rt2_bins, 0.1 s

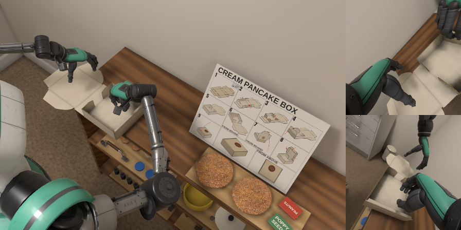R 514 59 871, 1 12 -99, 8 99 12, 26, tips 15 26 124, 21 67 126, 4 67 125, -12 68 121, -27 70 109. L 537 277 880, 0 0 -100, -97 26 0, 96, tips 15 12 123, 19 -93 127, 4 -107 125, -13 -107 121, -28 -104 102. Base. Camera 12 -578 1948, 45 35 -82, 61 -79 0

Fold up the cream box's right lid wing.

0 120 138 128 129 128 117 187 128 128 128 128 128 128 128 128 128 128 128 128 128 128 128 140 142 126 128 128 135 0 128 128 128 128 128 128 128 128 128 128 128 128 128 128 128 128 128 128
